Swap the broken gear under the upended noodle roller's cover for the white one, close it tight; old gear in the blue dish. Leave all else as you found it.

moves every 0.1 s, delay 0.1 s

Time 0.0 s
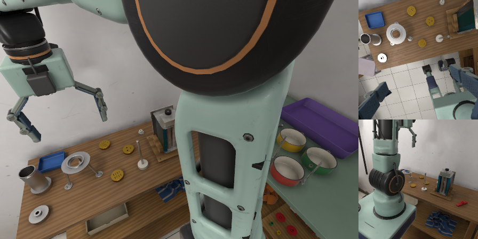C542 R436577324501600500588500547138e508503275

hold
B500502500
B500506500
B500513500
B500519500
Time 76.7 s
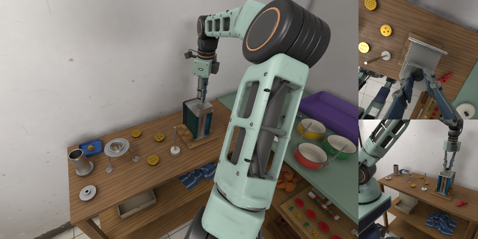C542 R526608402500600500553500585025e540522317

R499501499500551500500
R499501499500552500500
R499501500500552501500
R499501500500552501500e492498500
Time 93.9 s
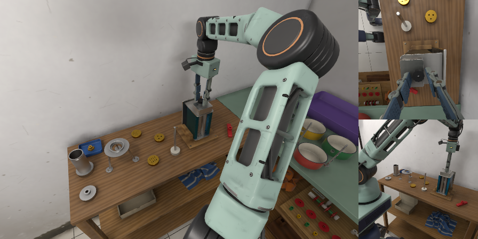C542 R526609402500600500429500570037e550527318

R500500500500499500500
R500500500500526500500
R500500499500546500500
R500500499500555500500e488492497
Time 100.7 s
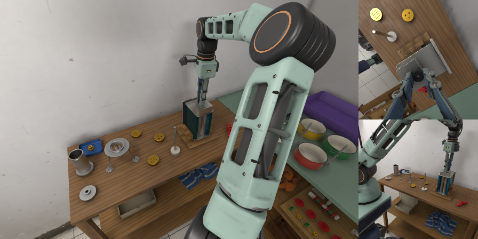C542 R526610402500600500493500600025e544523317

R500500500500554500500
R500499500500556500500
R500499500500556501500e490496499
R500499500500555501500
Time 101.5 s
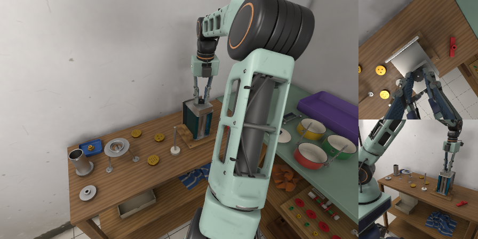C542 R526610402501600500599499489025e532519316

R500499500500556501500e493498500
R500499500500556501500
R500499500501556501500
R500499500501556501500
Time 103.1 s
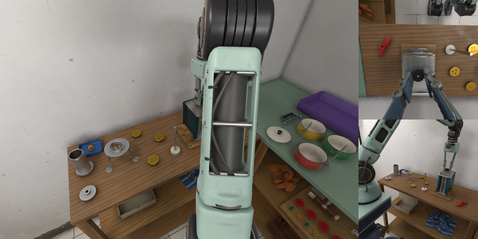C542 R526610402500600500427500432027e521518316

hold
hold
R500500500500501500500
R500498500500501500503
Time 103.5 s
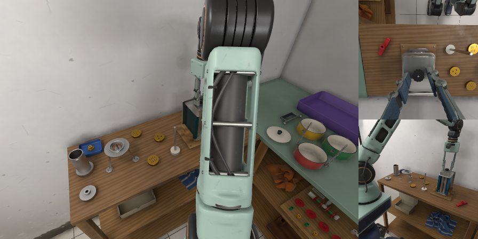C542 R526610402500600500427500432040e521518316

R500492499
R499485499500500500520
R499478497
R500475493500500500535
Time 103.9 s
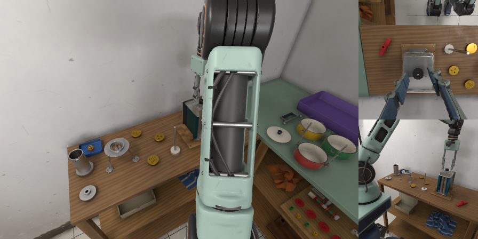C542 R526605401500600500426500433054e521517316

R500475488
R499477485500500500530
R499479482
R499481480499500500535
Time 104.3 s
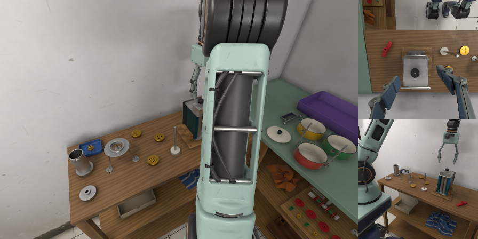C542 R525595396500600501426500433095e520514310

R499481479
R499483479500500500524
R499486481
R499488485
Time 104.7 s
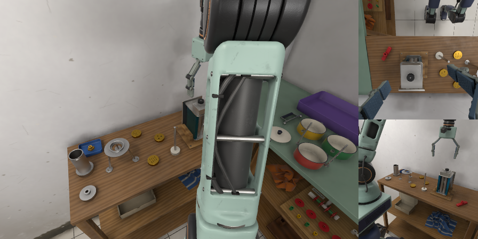C542 R525586386500600501426501433138e519508298

R500493492
hold
R500501500499500500500
hold
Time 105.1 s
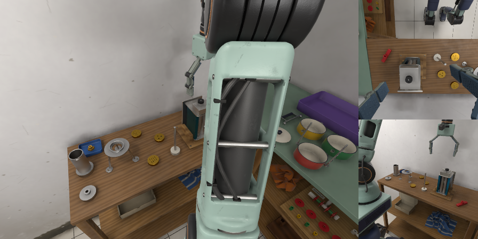C542 R525584384500600501426500433138e519507296

R500500500
hold
hold
hold
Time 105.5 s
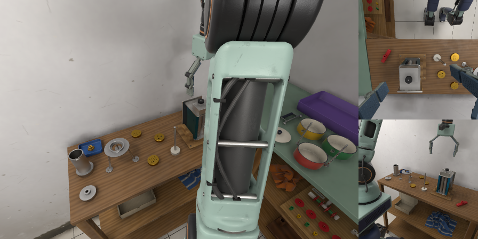C542 R525584384500600500426500433138e519507296

hold
hold
hold
hold
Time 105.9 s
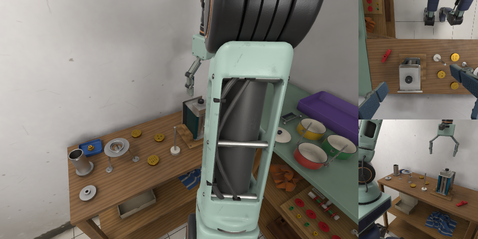C542 R525584384500600500426500433138e519507296

done
